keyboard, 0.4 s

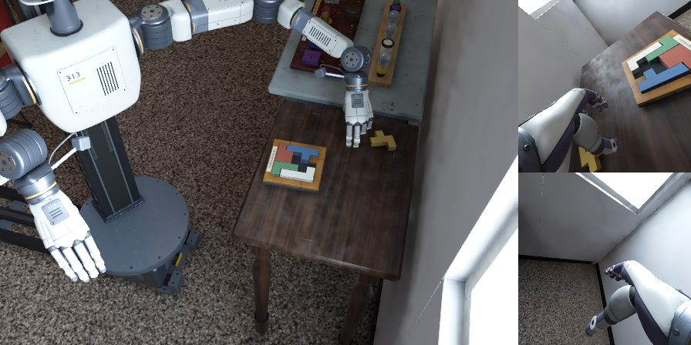R -340 875 500, 0 100 0, 61 0 -79, 96, tips 15 -12 123, 21 106 124, 4 106 125, -13 107 122, -28 104 102. L 267 1140 1037, 7 100 0, -1 0 100, 63, tips 15 -8 124, 24 -86 126, 6 -85 126, -10 -40 66, -22 -39 59. Camera 1209, 0 79 62, 100 0 0

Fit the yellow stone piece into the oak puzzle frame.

L> d79 f18 w27 q6 l3 x1
